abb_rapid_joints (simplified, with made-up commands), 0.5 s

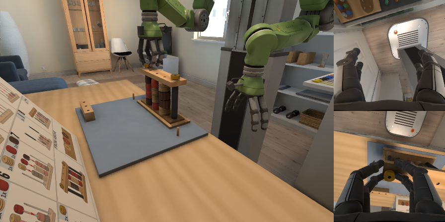R joints -15 -48 72 91 117 151 31, 340 -128 965, 1 0 -100, -21 98 0, 20, tips 18 -18 147, 18 18 147, -18 19 147, -18 -20 147. L joints -2 -45 -10 138 30 -100 108, 141 197 808, 0 0 -100, -26 -97 0, 126, tips 18 74 147, 18 -74 147, -18 -74 147, -18 74 147. Torso joints 789. Base. Camera 665 528 1095, -47 -77 -43, -85 52 0
T_ROB_R: MoveAbsJ [-15.1,-48.5,71.9,90.9,117.2,150.9,30.5], v10, fine, tool0;
T_ROB_R: g_MoveTo 20.3;
T_ROB_R: Set_thumb [18.5,-18.3,146.6];
T_ROB_R: Set_index [18.4,18.0,146.9];
T_ROB_R: Set_middle [-18.4,19.2,146.9];
T_ROB_R: Set_ring [-18.4,-19.5,146.9];
T_ROB_L: MoveAbsJ [-2.4,-45.3,-10.1,138.4,30.4,-99.7,108.2], v10, fine, tool0;
T_ROB_L: g_MoveTo 126.1;
T_ROB_L: Set_thumb [18.4,74.0,146.6];
T_ROB_L: Set_index [18.4,-74.1,146.5];
T_ROB_L: Set_middle [-18.4,-74.1,146.5];
T_ROB_L: Set_ring [-18.4,74.1,146.5];
Set_torso [789.5];
Set_base [0.0,0.0,0.0];

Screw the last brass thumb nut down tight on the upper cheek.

T_ROB_R: MoveAbsJ [-18.1,-45.8,71.8,87.8,117.4,151.1,95.9], v40, fine, tool0;
T_ROB_R: g_MoveTo 21.2;
T_ROB_R: Set_thumb [18.5,-18.6,146.8];
T_ROB_R: Set_index [18.4,18.8,147.2];
T_ROB_R: Set_middle [-18.4,0.0,139.6];
T_ROB_R: Set_ring [-18.4,2.3,138.4];
T_ROB_L: MoveAbsJ [-2.3,-45.2,-10.2,138.1,30.2,-99.3,108.0], v10, fine, tool0;
Set_torso [791.5];
